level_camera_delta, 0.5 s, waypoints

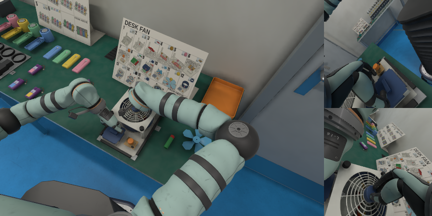R -82 624 418, 0 100 0, -36 0 93, 11, tips 12 28 104, 18 51 105, 3 52 105. L -168 677 330, 0 100 0, -88 0 47, 28, tips 13 -11 91, 13 -68 92, 5 -36 63. Base. Camera 738, 4 84 55, 100 -4 0

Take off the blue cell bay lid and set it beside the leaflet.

R500506500500500500501t503499500i500500501m500500500 L500523501500500500501t500500500i500500500m500500500 B500500500
